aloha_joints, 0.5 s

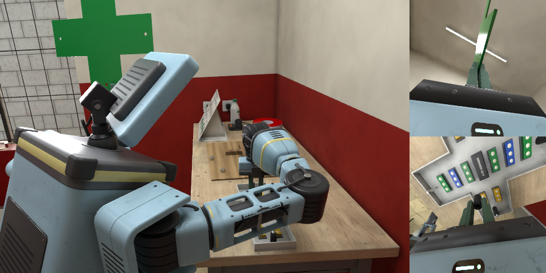R joints 114 31 -81 91 -89 100 24, 532 -153 129, 0 0 -100, 59 -81 0, 18. L joints 53 -11 25 137 -59 24 132, 345 343 477, 7 3 100, -87 -49 8, 4. Torso joints 439. Base. Camera -225 -650 635, 69 66 -32, 68 -73 -5
[0.932, -0.185, 0.431, 2.399, -1.027, 0.414, 2.311, 0.04, 1.989, 0.546, -1.411, 1.586, -1.554, 1.743, 0.412, 0.17, 0.439, 0.000, 0.000, 0.000]

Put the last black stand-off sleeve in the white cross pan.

[0.934, -0.179, 0.429, 2.399, -1.029, 0.412, 2.314, 0.00, 1.988, 0.299, -1.415, 1.576, -1.553, 1.736, 0.670, 0.00, 0.440, 0.000, 0.000, 0.000]
